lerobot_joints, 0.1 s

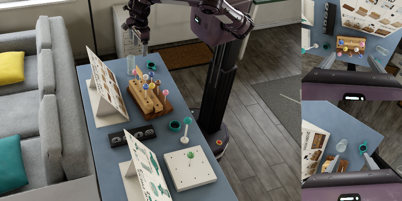R joints 129 63 -125 121 -82 14 32, 406 -290 273, 0 0 -100, -93 -36 0, 70. L joints 132 4 -120 77 -75 43 155, 534 19 403, 5 1 -100, -4 -100 -1, 96. Torso joints 867. Base. Camera 1083 1094 1257, -35 -61 -71, -87 49 2
{"right_j1.pos": 128.5, "right_j2.pos": 63.3, "right_j3.pos": -125.2, "right_j4.pos": 120.9, "right_j5.pos": -81.7, "right_j6.pos": 13.7, "right_j7.pos": 32.4, "right_grip.pos": 63, "left_j1.pos": 131.6, "left_j2.pos": 4.4, "left_j3.pos": -119.7, "left_j4.pos": 76.9, "left_j5.pos": -74.7, "left_j6.pos": 42.9, "left_j7.pos": 155.5, "left_grip.pos": 87, "t1.pos": 866.6, "forward.pos": 0.0, "left.pos": 0.0, "turn_left.pos": 0.0}

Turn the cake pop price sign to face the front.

{"done": true}
